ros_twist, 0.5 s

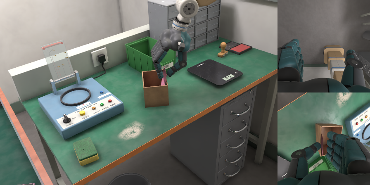R 284 -797 136, 29 -16 -94, 80 -50 34, 20, tips 0 -24 180, 43 22 183, 14 22 183, -14 22 183, -43 22 183. L 653 241 309, 0 0 -100, 0 -100 0, 156, tips 0 97 180, 43 -93 183, 14 -93 183, -14 -93 183, -43 -93 183. Camera 913 -7 678, -44 -72 -54, -82 57 -9

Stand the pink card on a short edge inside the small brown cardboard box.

right_twist: {linear: {x: 0.041, y: 0.093, z: 0.110}, angular: {x: 0.00, y: 0.00, z: 0.00}}
right_gripper: {position: 0.063}
right_thumb: {thumb_x: 0.000, thumb_y: -0.029, thumb_z: 0.001}
right_index: {index_x: 0.000, index_y: 0.029, index_z: 0.000}
right_middle: {middle_x: 0.000, middle_y: 0.029, middle_z: 0.000}
right_ring: {ring_x: 0.000, ring_y: 0.029, ring_z: 0.000}
right_little: {little_x: 0.000, little_y: 0.029, little_z: 0.000}
left_twist: {linear: {x: 0.000, y: 0.001, z: 0.000}, angular: {x: 0.00, y: 0.00, z: 0.00}}
left_gripper: {position: 0.156}
left_thumb: {thumb_x: 0.000, thumb_y: 0.000, thumb_z: 0.000}
left_index: {index_x: 0.000, index_y: 0.000, index_z: 0.000}
left_middle: {middle_x: 0.000, middle_y: 0.000, middle_z: 0.000}
left_ring: {ring_x: 0.000, ring_y: 0.000, ring_z: 0.000}
left_little: {little_x: 0.000, little_y: 0.000, little_z: 0.000}
